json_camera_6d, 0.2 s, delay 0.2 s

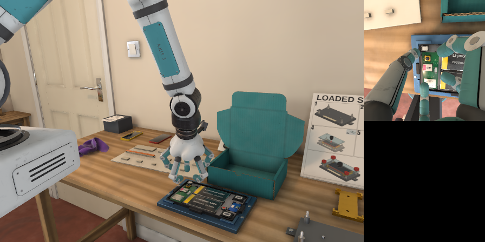R 17 159 804, 3 83 56, 4 56 -83, 52, tips 0 -26 155, 42 -13 134, 22 30 131, -22 31 131, -42 -14 134. Base. Camera 442, -4 -96 -27
{"arm": {"position": [0.017, 0.159, 0.804], "rotation": [0.999, -0.044, 0.013, 0.035, 0.555, -0.831], "gripper": 0.052, "thumb": [0.000, -0.026, 0.155], "index": [0.042, -0.013, 0.134], "middle": [0.022, 0.030, 0.131], "ring": [-0.022, 0.031, 0.131], "little": [-0.042, -0.014, 0.134]}, "base": [0.000, 0.000, 0.000]}

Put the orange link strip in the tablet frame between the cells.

{"arm": {"position": [0.018, 0.159, 0.804], "rotation": [0.999, -0.044, 0.013, 0.036, 0.555, -0.831], "gripper": 0.158, "thumb": [0.000, -0.088, 0.147], "index": [0.109, -0.035, 0.132], "middle": [0.052, 0.071, 0.147], "ring": [-0.052, 0.071, 0.147], "little": [-0.112, -0.036, 0.130]}, "base": [0.000, 0.000, 0.000]}
